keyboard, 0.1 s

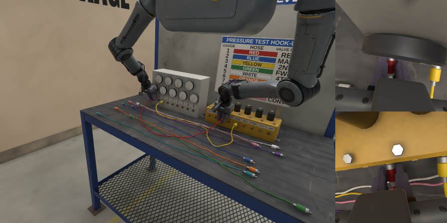R 333 433 1004, 10 93 35, 78 14 -61, 18. L -88 434 1341, 32 85 42, 79 0 -61, 16. Base. Camera 492, 2 37 93, 100 -5 0

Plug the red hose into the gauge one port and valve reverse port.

R> z10 L> z12
